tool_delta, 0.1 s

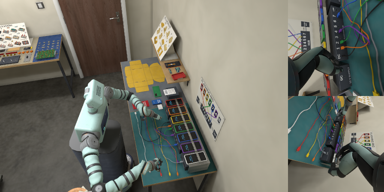R 70 1410 596, 55 82 -17, 30 0 95, 11, tips 15 23 91, 14 56 92, 6 37 63. L 80 1520 1096, 26 80 53, -89 -2 46, 6, tips 13 -26 105, 13 -53 106, 6 -37 62. Base. Camera 1635, -3 75 67, 100 3 0

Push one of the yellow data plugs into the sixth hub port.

R500500500500500500499t500500500i500499500m500500500 L489522515489500485499t500500500i500500500m500500500
